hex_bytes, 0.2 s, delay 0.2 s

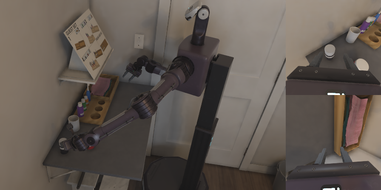R -45 1042 1710, -51 83 21, -85 -53 3, 45. L -326 1049 1025, -49 62 62, 78 -1 62, 68. Base. Camera 1160, 4 57 82, 100 -7 0

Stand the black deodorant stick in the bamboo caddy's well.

7FE7FD7FB80080080097A8017EE80080080080060C800800800
